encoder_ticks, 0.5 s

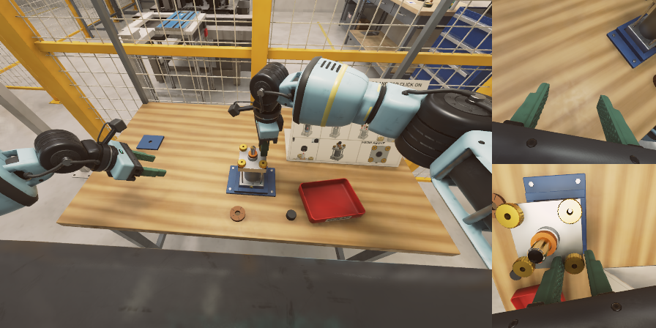R joints 104 11 -93 75 -91 86 -35, 528 -27 143, 0 0 -100, 99 15 0, 29. L joints 53 75 -49 120 -102 47 -6, 455 294 125, 45 -46 -77, -71 -71 0, 64. Torso joints 483. Base. Camera 134 4 558, 62 3 -78, 6 -100 0
3228,2176,991,2900,1009,3031,1650,29,2646,2905,1493,3419,888,2583,1984,64,483,0,0,2048

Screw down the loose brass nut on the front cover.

3227,2176,993,2898,1010,3032,927,29,2646,2905,1493,3419,888,2583,1984,64,483,0,0,2048
